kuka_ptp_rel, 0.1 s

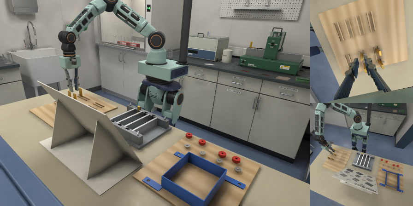R joints 56 50 46 95 -42 54 -84, 511 -217 107, 0 1 -100, 100 -1 0, 22. Torso joints 438. Base. Camera 1093 862 521, -71 -58 -40, -64 77 3

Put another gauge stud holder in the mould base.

PTP_REL {A1 -0.07, A2 0.20, A3 -0.09, A4 -0.21, A5 -0.06, A6 0.01, A7 -0.07}
